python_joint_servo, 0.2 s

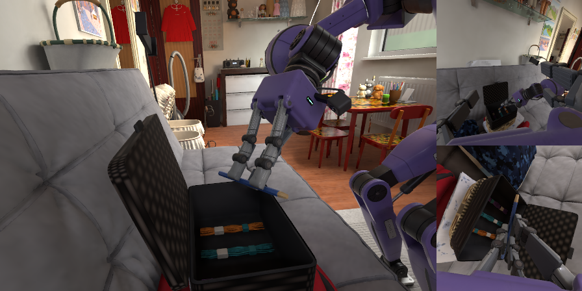R joints 96 24 -68 89 -152 61 -23, 653 247 303, 55 43 -71, 69 24 68, 7. L joints 12 37 76 129 -66 71 -11, 411 411 628, 85 -52 -7, -48 -82 32, 128. Torso joints 292. Camera 730 552 462, -8 -94 -33, -99 10 -4
right.servo_j([1.670, 0.415, -1.192, 1.548, -2.651, 1.064, -0.403])
right.gripper.move(0.007)
left.servo_j([0.210, 0.651, 1.325, 2.256, -1.145, 1.246, -0.196])
left.gripper.move(0.128)
torso.move(0.292)

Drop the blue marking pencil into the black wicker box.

right.servo_j([1.674, 0.408, -1.194, 1.528, -2.637, 1.061, -0.415])
right.gripper.move(0.000)
